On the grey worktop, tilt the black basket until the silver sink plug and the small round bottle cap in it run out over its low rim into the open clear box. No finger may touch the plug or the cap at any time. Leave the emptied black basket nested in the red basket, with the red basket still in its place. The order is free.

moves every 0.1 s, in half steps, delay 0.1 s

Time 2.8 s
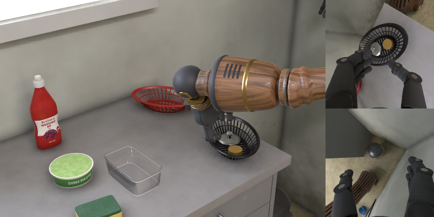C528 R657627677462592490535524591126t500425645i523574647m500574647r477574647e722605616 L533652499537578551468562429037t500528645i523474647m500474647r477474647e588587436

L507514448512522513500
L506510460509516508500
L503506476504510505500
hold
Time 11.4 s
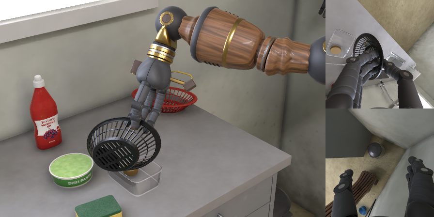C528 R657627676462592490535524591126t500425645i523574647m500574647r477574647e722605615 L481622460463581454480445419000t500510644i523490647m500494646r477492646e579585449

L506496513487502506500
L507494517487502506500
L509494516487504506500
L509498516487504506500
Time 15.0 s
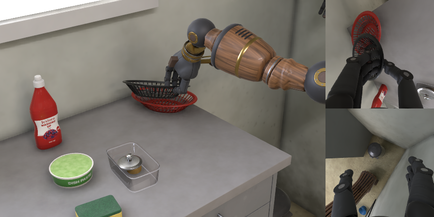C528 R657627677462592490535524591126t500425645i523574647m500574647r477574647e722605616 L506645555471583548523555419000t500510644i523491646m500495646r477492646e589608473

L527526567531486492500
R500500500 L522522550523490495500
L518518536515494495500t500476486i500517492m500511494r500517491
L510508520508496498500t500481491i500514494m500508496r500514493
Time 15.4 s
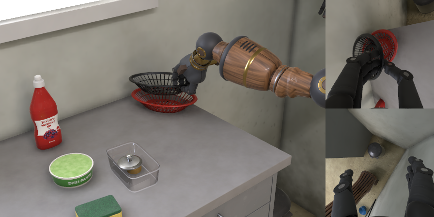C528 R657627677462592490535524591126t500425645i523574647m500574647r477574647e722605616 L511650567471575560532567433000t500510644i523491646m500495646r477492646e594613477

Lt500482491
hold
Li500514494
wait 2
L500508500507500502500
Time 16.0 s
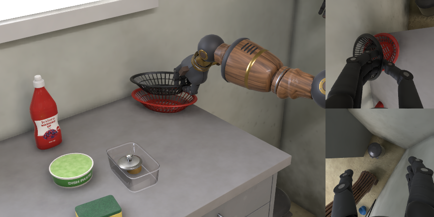C528 R657627677462592490535524591126t500425645i523574647m500574647r477574647e722605616 L512650568470574560532567433000t500510644i523490647m500494646r477492646e594614478

L500520500514500504500
L500534500512498505500
L499542503508498504500
L499538504505500503500
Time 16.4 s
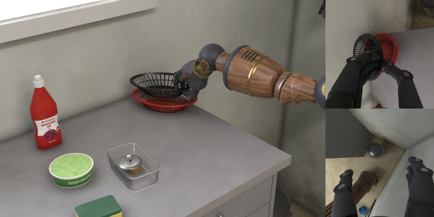C528 R656627677462592490535524591126t500425645i523574647m500574647r477574647e722605616 L511656568468569565531573439000t500510644i523490647m500494646r477492646e597616477

R502498499 L501526504
L503512501
L499502498
hold
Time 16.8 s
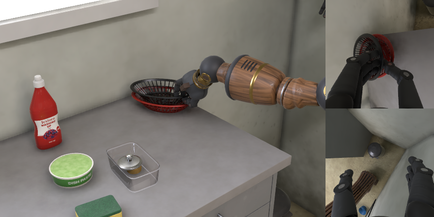C528 R657627677462592490535524591126t500425645i523574647m500574647r477574647e722605615 L512661570468567567531574440000t500510644i523490647m500494646r477492646e598617478

hold
L501498497t500486493i500511495m500506497r500510495
L503496497t500495498i500504498m500502499r500503498
L503494497t500501500i500499500m500499500r500499500
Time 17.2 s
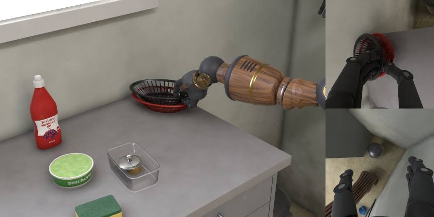C528 R656627677462592490535524591126t500425645i523574647m500574647r477574647e722605616 L511661569468567566531574440000t500510644i523490647m500494646r477492646e598617477

L503494497t500502500i500498500m500498500r500498500
L503496495t500503500i500497500m500497500r500497500
L503496495t500504500i500496500m500496500r500496500
L505494494t500513500i500489500m500487500r500488500
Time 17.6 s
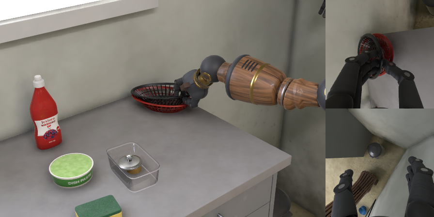C528 R657627677462592490535524591126t500425645i523574647m500574647r477574647e722605616 L512660568468567566531574440004t500513645i523487647m500491646r477489646e598617476

L505494494t500520500i500482499m500481500r500481500
L504494492t500524500i500480499m500476500r500477500
L504492492t500517500i500484500m500481501
L507488487m500488500r500490500
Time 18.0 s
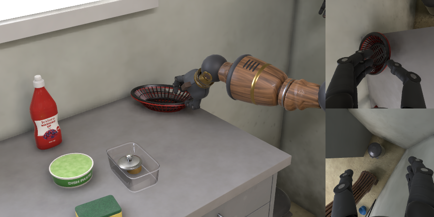C528 R657627677462592490535524591126t500425645i523574647m500574647r477574647e722605616 L513659567468567566530574440045t500533645i523469646m500470646r477469647e598617473

L509486481
L511480476
L516474472
L518466465
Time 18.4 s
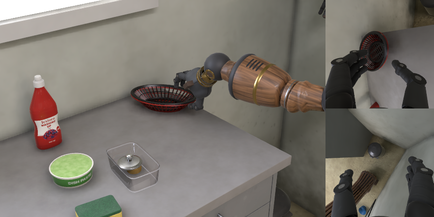C528 R657627676462592490535524591126t500425645i523574647m500574647r477574647e722605616 L515655562467567566531574440059t500539645i523463647m500462646r477462647e598616465

L522462457
L523460453
L523460453
L520468462
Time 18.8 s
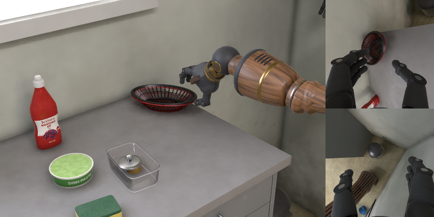C528 R657627677462592490535524591126t500425645i523574647m500574647r477574647e722605616 L520647553467567566531574440059t500539645i523463647m500462646r477462647e596608449

R497500499 L514478472
L506490486
R500500500
hold
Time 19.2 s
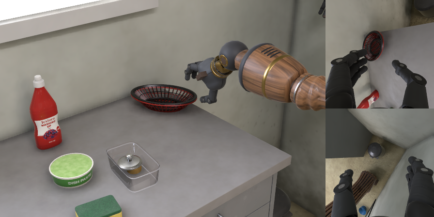C528 R656627677462592490535524591126t500425645i523574647m500574647r477574647e722605616 L522643548467567566531574440059t500539645i523463647m500462646r477462647e595603442

hold
L502498499
hold
hold
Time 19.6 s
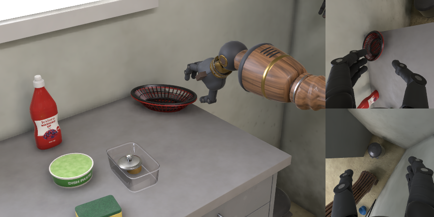C528 R657627676462592490535524591126t500425645i523574647m500574647r477574647e722605616 L522643548468567567531574440059t500539645i523463647m500462646r477462647e595603442

hold
hold
hold
hold
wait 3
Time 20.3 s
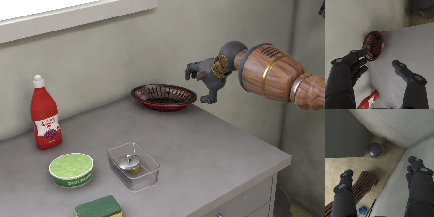C528 R657627676462592490535524591126t500425645i523574647m500574647r477574647e722605616 L522643548468567566531574440059t500539645i523463647m500462646r477462647e595603442

hold
hold
R502498499
L501498497
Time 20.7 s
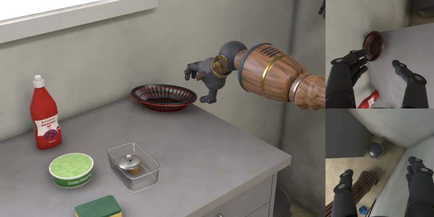C528 R657627677462592490535524591126t500425645i523574647m500574647r477574647e722605615 L522643548468567567530574440059t500539645i523463647m500462646r477462647e595603443

R500498500
R498500501
hold
hold
L501498497
hold
R504500499 L503498501
hold
L501500502
hold
hold
hold
R500498500
done
